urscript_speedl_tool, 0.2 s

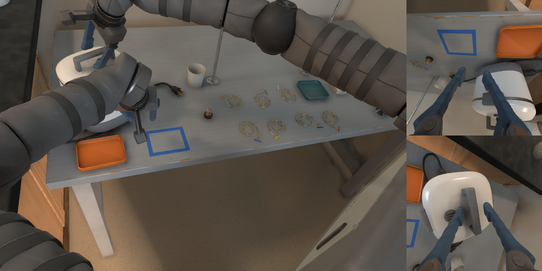R -243 482 678, -41 87 26, -61 -47 63, 46. L -98 564 544, 1 87 50, -99 6 -9, 42. Camera 1473, 9 75 65, 99 -12 0

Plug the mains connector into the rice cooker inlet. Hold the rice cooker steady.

speedl(in_tool([0.002, 0.001, -0.128, 0.00, 0.00, 0.00]), a=5) # right
rq_move(160) # right
speedl(in_tool([0.000, 0.000, 0.000, 0.00, 0.00, 0.00]), a=5) # left
rq_move(169) # left
